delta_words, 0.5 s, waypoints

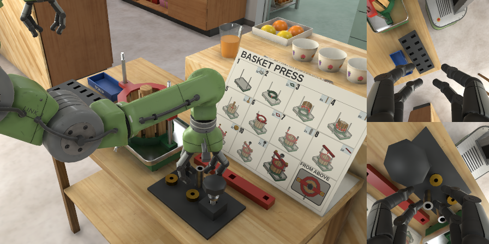R 47 657 698, 0 100 1, -100 0 -8, 53, tips 19 -35 146, 18 34 147, -18 16 149, -18 -16 150. L -413 439 1098, 0 100 0, -95 0 -32, 53, tips 18 34 147, 18 -34 147, -18 -18 147, -18 19 147. Base. Camera 728, 0 58 81, 100 -1 0

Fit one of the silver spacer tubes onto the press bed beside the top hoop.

R left 1 up 104 away 4 ccw 1 open 1t500500500i500501500m500486496r500514495 L right 0 open 1i500499500m500500500r500500500 B500500500
